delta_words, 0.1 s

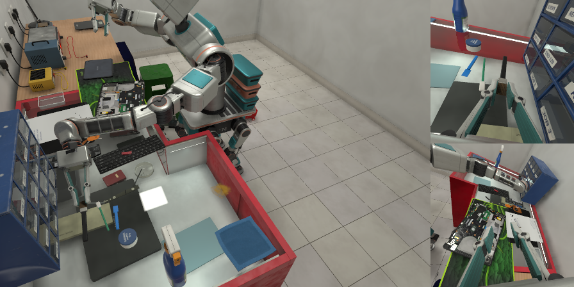R -538 489 1319, 16 54 -83, -70 -53 -48, 40. L -427 762 530, 33 46 -82, -93 0 -37, 21. Camera 1595, 2 68 73, 100 -3 0

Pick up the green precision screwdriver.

R right 0 tipaway 0 L down 11 near 3 tipaway 0 close 6
